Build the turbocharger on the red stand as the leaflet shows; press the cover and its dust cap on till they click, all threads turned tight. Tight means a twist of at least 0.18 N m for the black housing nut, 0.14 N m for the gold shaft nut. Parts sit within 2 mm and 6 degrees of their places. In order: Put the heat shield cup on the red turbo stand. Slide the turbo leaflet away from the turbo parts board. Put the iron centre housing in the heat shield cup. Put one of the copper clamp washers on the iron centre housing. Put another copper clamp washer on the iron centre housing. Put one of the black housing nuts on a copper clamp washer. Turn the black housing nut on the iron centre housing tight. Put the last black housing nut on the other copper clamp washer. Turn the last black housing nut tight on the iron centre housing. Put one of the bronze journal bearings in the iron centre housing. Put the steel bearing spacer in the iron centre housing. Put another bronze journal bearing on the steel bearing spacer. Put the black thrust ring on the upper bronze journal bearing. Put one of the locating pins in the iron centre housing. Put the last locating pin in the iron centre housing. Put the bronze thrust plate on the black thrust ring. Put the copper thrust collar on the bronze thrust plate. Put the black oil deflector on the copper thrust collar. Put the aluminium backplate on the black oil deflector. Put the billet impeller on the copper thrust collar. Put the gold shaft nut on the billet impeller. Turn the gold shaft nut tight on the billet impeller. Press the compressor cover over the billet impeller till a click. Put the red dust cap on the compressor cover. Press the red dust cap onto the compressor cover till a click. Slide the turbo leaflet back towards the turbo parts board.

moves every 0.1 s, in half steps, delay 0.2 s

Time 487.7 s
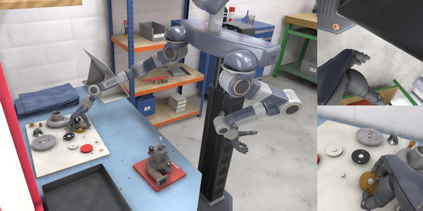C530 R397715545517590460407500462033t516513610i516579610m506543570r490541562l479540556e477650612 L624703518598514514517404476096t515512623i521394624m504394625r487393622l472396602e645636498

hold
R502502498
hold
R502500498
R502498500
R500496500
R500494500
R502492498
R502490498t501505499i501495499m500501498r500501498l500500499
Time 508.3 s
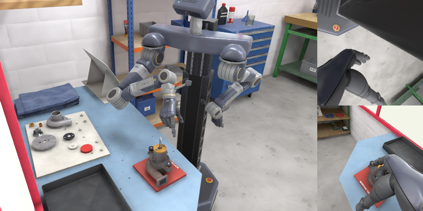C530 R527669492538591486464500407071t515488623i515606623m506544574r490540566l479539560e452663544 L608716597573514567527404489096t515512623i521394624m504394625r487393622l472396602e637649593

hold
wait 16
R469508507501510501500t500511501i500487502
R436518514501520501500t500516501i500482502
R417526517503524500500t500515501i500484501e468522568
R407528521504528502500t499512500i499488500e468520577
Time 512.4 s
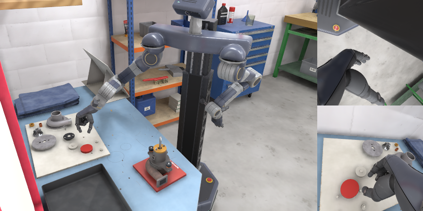C530 R407693516496597475401500516015t515526624i515568626m506544574r490540566l479539560e440668599 L608716598573514567527404489096t515512623i521394624m504394625r487393622l472396602e637649593

R407508535503528503500e485484495
R407508538503526503500e486484497
R407508541503524503500e486482497
R408506542503522503500e486482497
R409506547503520503500e487482498
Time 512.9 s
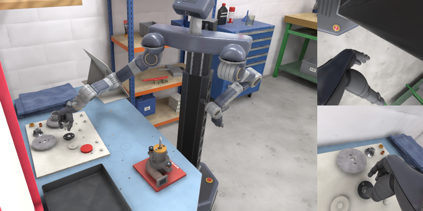C530 R380696526488597481409497541015t515526624i515568626m506544574r490540566l479539560e436663598 L608716598573514567527404489096t515512623i521394624m504394625r487393622l472396602e637649593

R412508550503516503500e487482501
R415508555501512501500e489482505
R417508561500510503500e490482507
R422508563e491482511
R429508564
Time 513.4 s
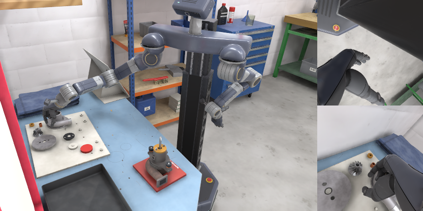C530 R355699541484598484416495554015t515526624i515568626m506544574r490540566l479539560e432658598 L608716598573513567527404489096t515512623i521394624m504394625r487393622l472396602e637649593

R443506556
R461504540500498500500
R481502521
R496498507
hold
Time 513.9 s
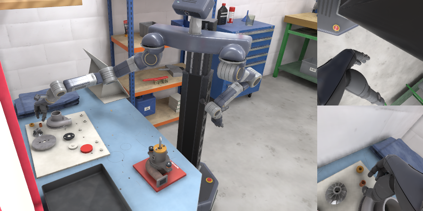C530 R341701553485598484416495554015t515526624i515568626m506544574r490540566l479539560e431655600 L608716598573514567527404489096t515512623i521394624m504394625r487393622l472396602e637649593

hold
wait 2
R503498497
R504498496
hold
hold
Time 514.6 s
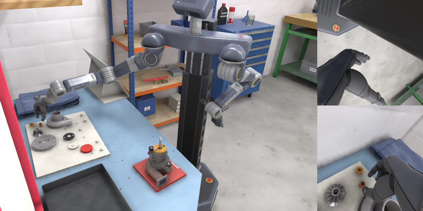C530 R341701553484598484416495554015t515526624i515568626m506544574r490540566l479539560e431655599 L608716598573513567527404489096t515512623i521394624m504394625r487393622l472396602e637649593

hold
R499512501t500502500i500498500
R496528501
R496532501500500503500
R496526501
R499520501
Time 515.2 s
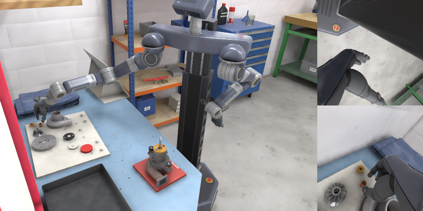C530 R340705553484597484416495554013t515527624i515567626m506543574r490540566l479539560e431657598 L608716598573514567527404489096t515512623i521394624m504394625r487393622l472396602e637649593

R499514501
R499508499
R501504499
hold
R501498501
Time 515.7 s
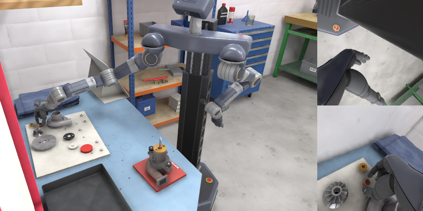C530 R339710553483597484416494554012t515528624i515566626m506543574r490540566l479539560e432658597 L608716598573514567527404489096t515512623i521394624m504394625r487393622l472396602e637649593

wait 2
Rt500504500i500495500
Rt500505500i500494500
Rt500505500i500494500
Rt500505500i501494500
Rt500500499i501494500
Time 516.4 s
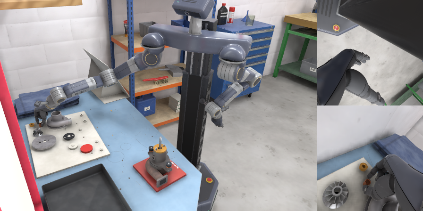C530 R339710553483597484416494554007t515531625i515562626m506543574r490540566l479539560e432658597 L608716598573513567527404489096t515512623i521394624m504394625r487393622l472396602e637649593

Rt500506498i501493498l500500499
Rt501513496i502488495m500500497r500500497l500500497
Rt502519494i503485493l501500497
R503496500m500500497r500500497
R503484500t503518494i502485494m500500497r500500497l501501497e496490507
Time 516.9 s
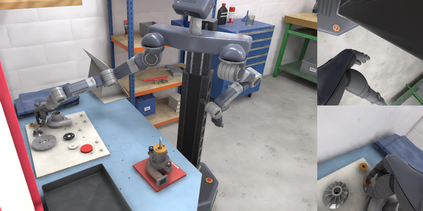C530 R339710553483597484416494554004t514532624i516558625m506544573r490540564l479539558e432658597 L608716598573513567527404489096t515512623i521394624m504394625r487393622l472396602e637649593

R503468500500498500500m500500497r500500497
R512444492500494500500m500500497r500500497
R523426481500490500500t504518494m500500497r500500497l500500498
R541424465500482500500
R555432448500474500500m500500497r500501497l500500498e501492521
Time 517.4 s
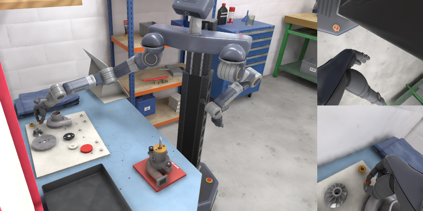C530 R341701552484597484414494551003t514533624i516558625m506544568r490540560l479540554e431655600 L608716598573513567527404489096t515512623i521394624m504394625r487393622l472396602e637649593

R563438444500472500500e499492517
R564438443500470500500m500500497l500501499e497490511
R563438441501470499500e494486505
R564438440501470499500m500501498r499501499l500501499e490482498
R564438440499470499500e490482495
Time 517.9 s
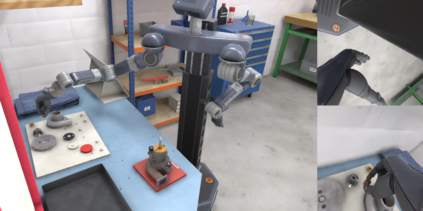C530 R356683537488597481404494528003t515533624i516558625m507544564r491541557l479540552e430653604 L608716598573513566527404489096t515512623i521394624m504394625r487393622l472396602e637649593

R564440443499470499500e489482491
R564440443500470500500t504518494r500502499l500501499e486478485
R568442441500470500500e486478483
R574450442500468500500e488482481
R580462445500468500500e491488481
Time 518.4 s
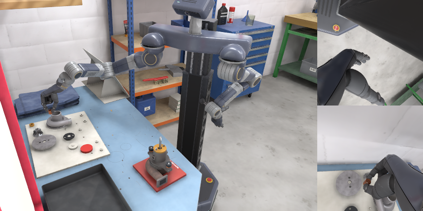C530 R374667521494597478400494500003t515533624i516558625m507545563r490542556l478542551e427647601 L608716598573513566527404489096t515512623i521394624m504394625r487393622l472396602e637649593

R585474448500468500500e495494480
R591486451501470499500e498500480
R593494453500470497500e499504479
R595498455499470499500e499506479
R596500456500470500500e498504474
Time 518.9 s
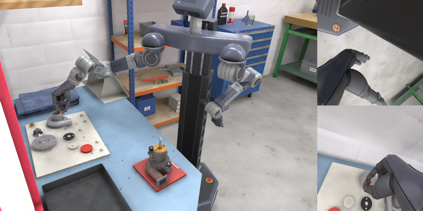C530 R397659506501598478405494470003t516533624i516558625m507545563r490543556l478542550e426646595 L608716598573513566527404489096t515512623i521394624m504394625r487393622l472396602e637649593

R595500455500470500500e498502469
R595498455500470500500e498500463
R595498455500470500500e500500459
R595500455500470500500e500498456
R596500456499470499500e501498455
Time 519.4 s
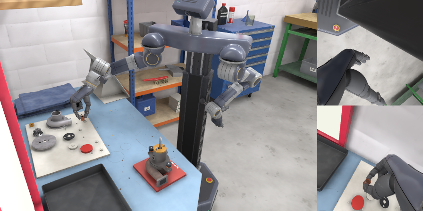C530 R424659493507598479417494444003t516533624i516558625m507545563r490543556l478542550e425646586 L608716598573514566527404489096t515512623i521394624m504394625r487393622l472396602e637649593

R599500462499470499500e503496453
R600498466500470500500
R600498472500470500500 L501500501
R603498478500470500500e509494451
R604500482500470500500e510494452
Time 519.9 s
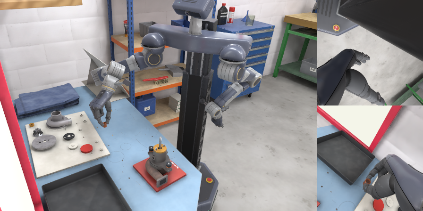C530 R451660482513598482437494423003t516533624i516558625m507545563r490543556l478542550e426645572 L608716597573514566527404489096t515512623i521394624m504394625r487393622l472396602e637649593

R602500486499470499500e514496451
R604500488500470497500e517496448
R604498488500472500500e520494443
R604498485500472500500e525490439
R602500486500472500500e527492441
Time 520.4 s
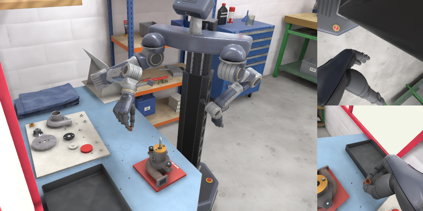C530 R480660478518598487461495408003t516533624i516558625m507545563r490543556l478542550e431644558 L608716597573514566527404489096t515512623i521394624m504394625r487393622l472396602e637649593

R587500490500476500500e526496451
R565500494499480499500e522498465
R535498497
R511498500500496500500
hold
